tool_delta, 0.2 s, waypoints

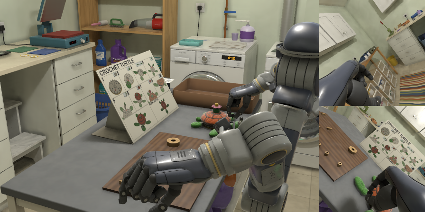R 285 510 1284, -21 98 8, -97 -22 14, 1, tips 15 37 124, 16 60 125, 6 45 63, -10 43 56, -22 42 51. L -35 372 523, -49 87 -4, 87 50 6, 27, tips 15 -18 124, 15 -76 125, 7 -44 74, -10 -40 66, -21 -39 60. Base. Camera 597, 0 35 94, 100 0 0

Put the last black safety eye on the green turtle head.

R466485501514502506499t501510497i501490497m500500501r500500500l500500500 L500500500500500500501t500500500i500501500m500500500r500500500l499500500 B500500500
